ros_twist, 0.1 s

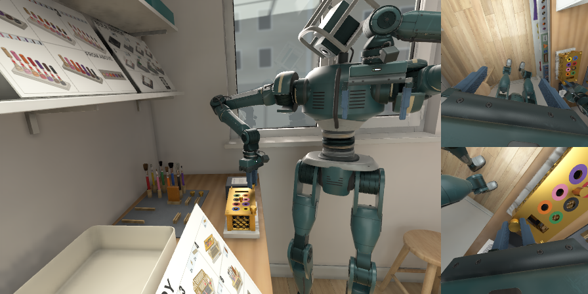R 262 -294 114, 0 0 -100, 98 -20 0, 23. L 402 112 432, 0 0 -100, 0 -100 0, 110. Base. Camera 1093 108 517, -81 -54 -24, -54 84 -6

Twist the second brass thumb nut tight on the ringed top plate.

right_twist: {linear: {x: 0.000, y: 0.000, z: 0.000}, angular: {x: 0.00, y: 0.00, z: 0.00}}
right_gripper: {position: 0.000}
left_twist: {linear: {x: 0.000, y: 0.000, z: 0.000}, angular: {x: 0.00, y: 0.00, z: 0.00}}
left_gripper: {position: 0.110}
cmd_vel: {linear: {x: 0.000, y: 0.000}, angular: {z: 0.00}}
